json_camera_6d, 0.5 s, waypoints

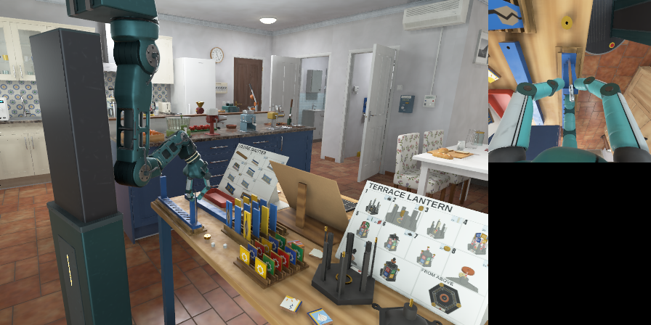R -203 139 1194, -10 95 29, -98 -5 -17, 22, tips 0 -19 152, 15 9 152, -18 11 153. Base. Camera 589, 2 -97 -25
{"arm": {"position": [-0.203, 0.139, 1.194], "rotation": [0.146, 0.304, -0.941, -0.984, -0.049, -0.169], "gripper": 0.022, "thumb": [0.000, -0.019, 0.152], "index": [0.015, 0.009, 0.152], "middle": [-0.018, 0.011, 0.153]}, "base": [0.000, 0.000, 0.000]}

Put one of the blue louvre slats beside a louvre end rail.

{"arm": {"position": [-0.202, 0.133, 1.193], "rotation": [0.147, 0.304, -0.941, -0.985, -0.041, -0.167], "gripper": 0.027, "thumb": [0.000, -0.022, 0.153], "index": [0.019, 0.011, 0.152], "middle": [-0.020, 0.011, 0.152]}, "base": [0.000, 0.000, 0.000]}
